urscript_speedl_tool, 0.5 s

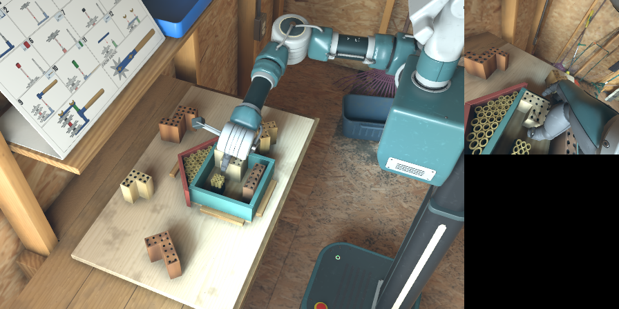R -8 982 851, -21 97 9, 40 0 92, 52, tips 15 2 125, 15 95 125, 6 44 69, -10 40 60, -22 40 54. Base. Camera 1077, 0 75 66, 100 1 0

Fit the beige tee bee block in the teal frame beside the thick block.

speedl(in_tool([0.001, -0.001, -0.007, 0.00, 0.00, 0.00]), a=5)
rq_move(122)
set_thumb([-0.001, 0.003, 0.000])
set_index([0.002, -0.011, 0.000])
set_middle([0.000, -0.001, 0.007])
set_ring([0.000, 0.000, 0.006])
set_little([0.000, 0.000, 0.005])
set_base([0.000, 0.000, 0.000])
